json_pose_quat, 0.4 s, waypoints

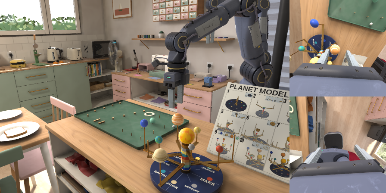R 353 -131 1247, 0 0 -100, 0 -100 0, 110. L 309 597 1056, 0 0 -100, -13 -99 0, 55. Base. Camera 37 1325 1317, 47 -84 -29, -88 -48 -3
{"right": {"position": [0.353, -0.131, 1.247], "rotation": [0.001, 1.000, 0.000, -0.001], "gripper": 0.110}, "left": {"position": [0.309, 0.597, 1.056], "rotation": [0.002, -0.998, 0.065, -0.002], "gripper": 0.055}, "base": [0.000, 0.000, 0.000]}

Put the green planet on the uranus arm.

{"right": {"position": [0.354, -0.131, 1.247], "rotation": [0.000, 1.000, 0.000, -0.001]}, "left": {"position": [0.380, 0.526, 1.028], "rotation": [0.002, -0.982, -0.191, 0.000], "gripper": 0.045}}
